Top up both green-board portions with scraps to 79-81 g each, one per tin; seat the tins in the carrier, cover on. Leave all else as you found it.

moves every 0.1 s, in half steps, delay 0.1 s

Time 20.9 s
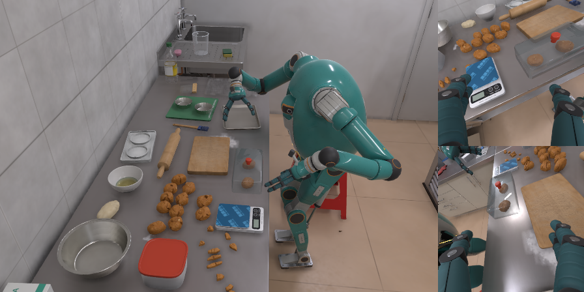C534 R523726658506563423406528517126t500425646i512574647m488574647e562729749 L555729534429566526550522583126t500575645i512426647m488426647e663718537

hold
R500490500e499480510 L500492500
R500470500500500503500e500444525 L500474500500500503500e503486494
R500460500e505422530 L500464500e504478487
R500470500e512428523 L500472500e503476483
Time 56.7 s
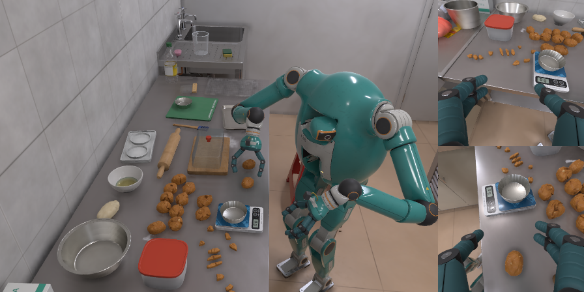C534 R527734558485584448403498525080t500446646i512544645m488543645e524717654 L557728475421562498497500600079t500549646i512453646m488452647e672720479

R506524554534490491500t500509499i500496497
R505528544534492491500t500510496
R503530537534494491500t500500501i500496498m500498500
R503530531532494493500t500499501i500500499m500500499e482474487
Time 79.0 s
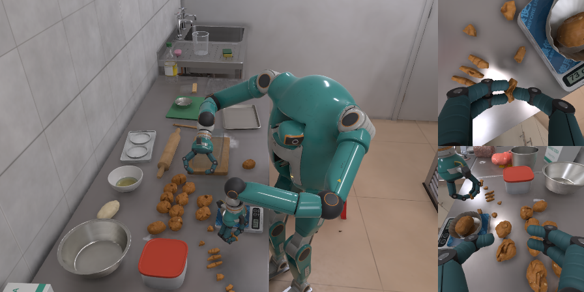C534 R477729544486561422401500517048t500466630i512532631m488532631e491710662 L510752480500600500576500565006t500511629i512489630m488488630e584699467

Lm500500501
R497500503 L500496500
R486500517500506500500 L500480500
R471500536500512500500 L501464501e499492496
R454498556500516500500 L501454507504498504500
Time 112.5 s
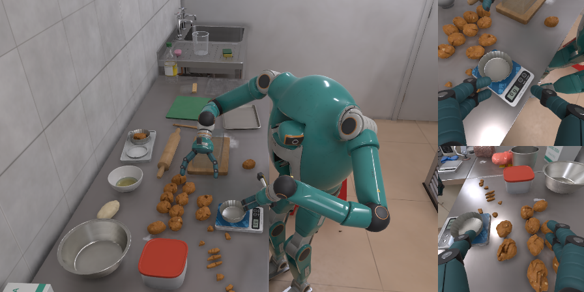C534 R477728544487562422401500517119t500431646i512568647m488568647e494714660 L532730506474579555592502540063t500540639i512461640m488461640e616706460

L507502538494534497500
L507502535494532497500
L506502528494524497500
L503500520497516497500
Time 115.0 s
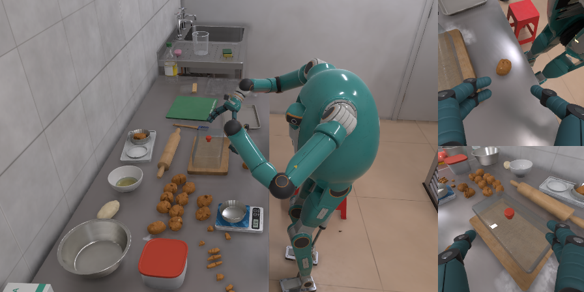C534 R503728647440561448435500576119t500431646i512568647m488568647e593714727 L529731588531583546583500445063t500540639i512461640m488461640e548705503

B485494452
B489495462
B492497472
B495498482
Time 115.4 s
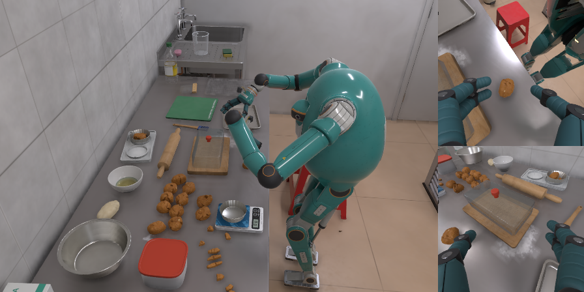C534 R517728664434561457446500584119t500431646i512568647m488568647e614714730 L534731602537583542575500434063t500540639i512461640m488461640e542705514

hold
hold
hold
hold
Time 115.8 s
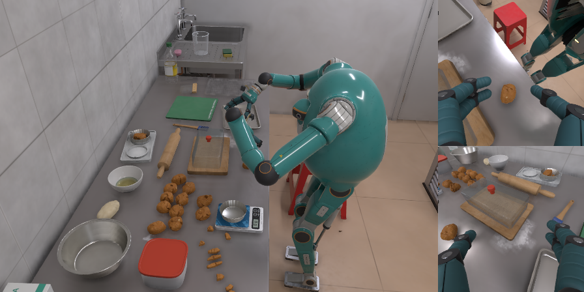C534 R519728666433562459448500585119t500431646i512568647m488568647e616714730 L535731604538583541574500432063t500540639i512461640m488461640e541705515

hold
hold
L499506499496500504500
L496512499492500509500
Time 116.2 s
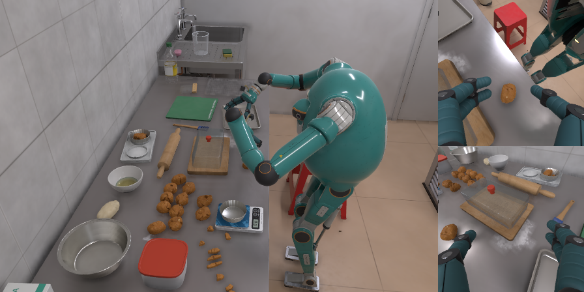C534 R519728666433562459448500585119t500431646i512568647m488568647e616714730 L535731604537583541574500433063t500540639i512461640m488461640e541705515

L493520499486502514500
L493526499480502517500
L493528499478502520500
L491528497478502520500
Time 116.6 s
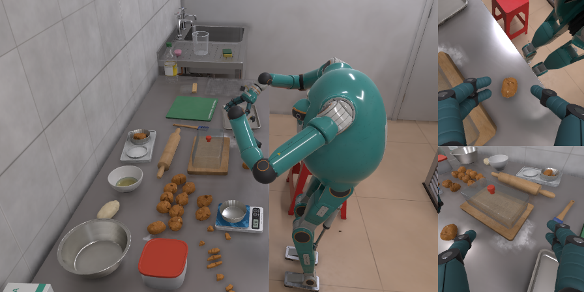C534 R519728666433562459448500585119t500431646i512568647m488568647e616714730 L533736604528591530573500432063t500540639i512461640m488461640e538703518

L493528496480502520500
L494526497482502519500
L494518497486500514500
L496512499492500509500
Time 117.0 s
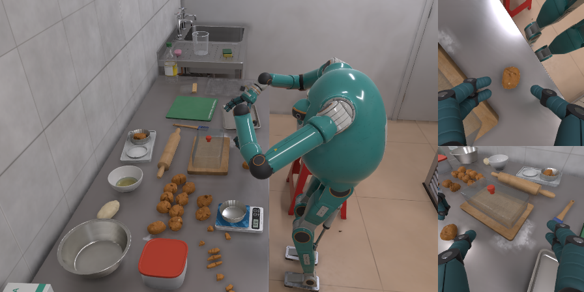C534 R519728666433562459448500585119t500431646i512568647m488568647e616714730 L531742603515598516572500431063t500540639i512461640m488461640e536702522

L499506499494500503500
L500502500
L500500500500500500500
hold
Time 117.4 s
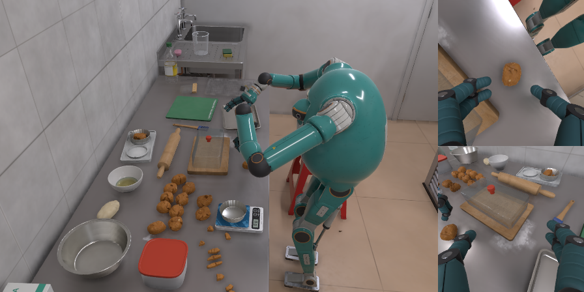C534 R519728666433562459448500585119t500431646i512568647m488568647e616714730 L531743602512598512572500431063t500540639i512461640m488461640e536702523

L501504501t500499499m500501499
L506522506500504500500
L510542510500506500500
L509558508500506500500
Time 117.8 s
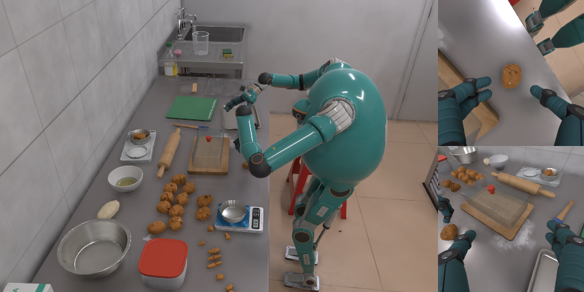C534 R519728666433562459448500585119t500431646i512568647m488568647e616714730 L532748603512598512570500429061t500539638i512461640m488462640e537704524

L507566507500506500500
L506558503
L501542501
L500528500
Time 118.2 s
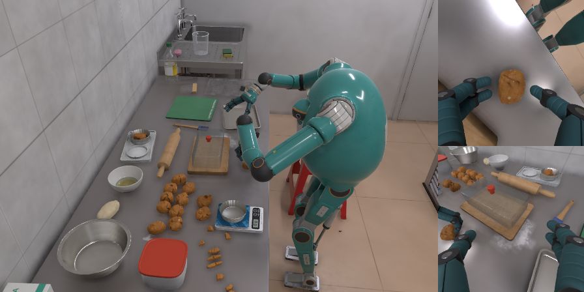C534 R519728666433562459448500585119t500431646i512568647m488568647e616714730 L533760604513598512568500427061t500539638i512461640m488462639e539709524

L500522500
L500512500
hold
hold
